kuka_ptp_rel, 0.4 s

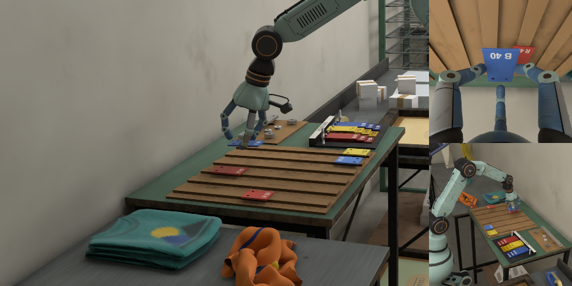R joints -15 17 92 -8 41 -46, 560 138 83, 32 5 -95, 40 90 18, 50, tips 0 -36 146, 30 18 146, -24 14 145. Torso joints 130. Base. Camera -177 1688 559, 45 -85 -27, -89 -45 -7

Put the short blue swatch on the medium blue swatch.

PTP_REL {A1 12.64, A2 -5.76, A3 8.45, A4 10.63, A5 -1.41, A6 -19.05}
GRIP(34.8)
